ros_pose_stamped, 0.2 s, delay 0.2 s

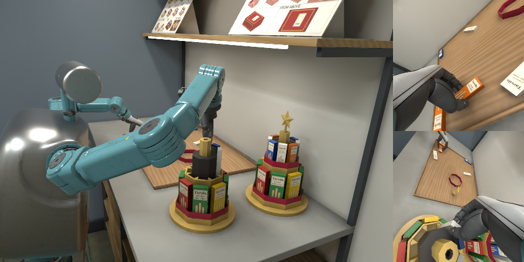R 530 -237 240, -12 -21 -97, 54 81 -24, 10, tips 16 33 125, 21 58 125, 4 59 125. L 476 448 20, 0 0 -100, -99 -13 0, 23, tips 15 -27 124, 21 -64 126, 4 -66 125. Base. Camera 109 -1007 568, 42 85 -32, 90 -44 3
right_pose: {position: {x: 0.5303, y: -0.2371, z: 0.2399}, orientation: {x: -0.285, y: -0.951, z: 0.121, w: 0.026}}
right_gripper: {position: 0.0100}
right_thumb: {thumb_x: 0.0157, thumb_y: 0.0334, thumb_z: 0.1246}
right_index: {index_x: 0.0210, index_y: 0.0579, index_z: 0.1248}
right_middle: {middle_x: 0.0038, middle_y: 0.0590, middle_z: 0.1250}
left_pose: {position: {x: 0.4760, y: 0.4482, z: 0.0203}, orientation: {x: 0.753, y: -0.658, z: 0.000, w: 0.002}}
left_gripper: {position: 0.0229}
left_thumb: {thumb_x: 0.0150, thumb_y: -0.0273, thumb_z: 0.1243}
left_index: {index_x: 0.0214, index_y: -0.0644, index_z: 0.1259}
left_middle: {middle_x: 0.0041, middle_y: -0.0661, middle_z: 0.1250}
base: {forward: 0.0000, left: 0.0000, turn_left: 0.000}

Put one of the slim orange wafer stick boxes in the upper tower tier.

right_pose: {position: {x: 0.5302, y: -0.2371, z: 0.2348}, orientation: {x: -0.284, y: -0.950, z: 0.122, w: 0.031}}
right_gripper: {position: 0.0000}
right_thumb: {thumb_x: 0.0164, thumb_y: 0.0427, thumb_z: 0.1218}
right_index: {index_x: 0.0206, index_y: 0.0512, index_z: 0.1225}
right_middle: {middle_x: 0.0039, middle_y: 0.0565, middle_z: 0.1242}
left_pose: {position: {x: 0.4760, y: 0.4482, z: 0.0202}, orientation: {x: 0.753, y: -0.658, z: 0.000, w: 0.002}}
left_gripper: {position: 0.0083}
left_thumb: {thumb_x: 0.0161, thumb_y: -0.0384, thumb_z: 0.1216}
left_index: {index_x: 0.0209, index_y: -0.0558, index_z: 0.1237}
left_middle: {middle_x: 0.0041, middle_y: -0.0632, middle_z: 0.1240}
base: {forward: 0.0000, left: -0.0001, turn_left: 0.000}
